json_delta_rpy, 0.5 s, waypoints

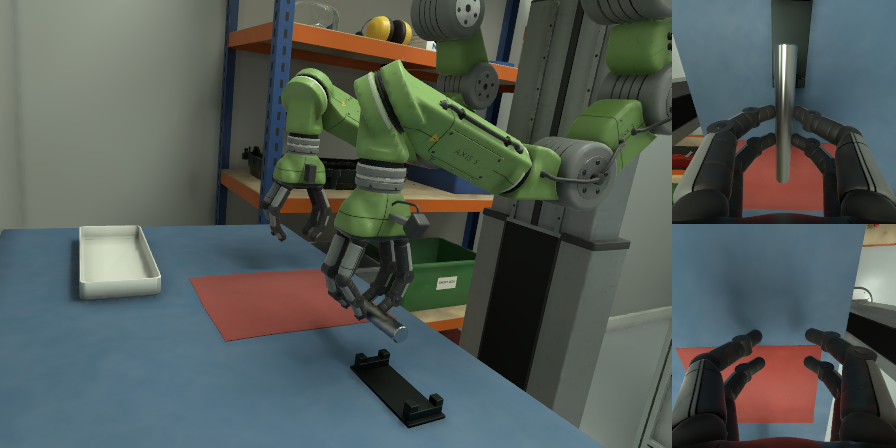R 389 -169 71, 0 0 -100, -100 0 0, 47, tips 18 -32 147, 18 32 147, -18 32 147, -18 -32 147. L 433 161 70, 0 1 -100, 100 1 0, 14, tips 18 15 146, 18 -15 145, -18 -15 145, -18 15 146. Base. Camera 757 636 308, -48 -85 -24, -88 47 11

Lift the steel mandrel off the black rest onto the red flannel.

{"right": {"position": {"x": -0.2, "y": -0.2, "z": 0.0}, "thumb": {"thumb_x": 0.0, "thumb_y": -0.2, "thumb_z": 0.0}, "index": {"index_x": 0.0, "index_y": 0.3, "index_z": 0.1}, "middle": {"middle_x": 0.0, "middle_y": 0.4, "middle_z": 0.1}, "ring": {"ring_x": 0.0, "ring_y": -0.4, "ring_z": 0.1}}, "left": {"position": {"x": -10.5, "y": -148.6, "z": -12.2}, "rotation": {"roll": -0.4, "pitch": 0.0, "yaw": 0.0}, "grip": 0.00, "thumb": {"thumb_x": 0.0, "thumb_y": -22.3, "thumb_z": -11.4}, "index": {"index_x": 0.0, "index_y": 31.7, "index_z": -17.4}, "middle": {"middle_x": 0.0, "middle_y": 31.6, "middle_z": -17.4}, "ring": {"ring_x": 0.0, "ring_y": -32.1, "ring_z": -18.2}}, "base": {"forward": 0.1, "left": 0.0, "turn_left": 0.0}}
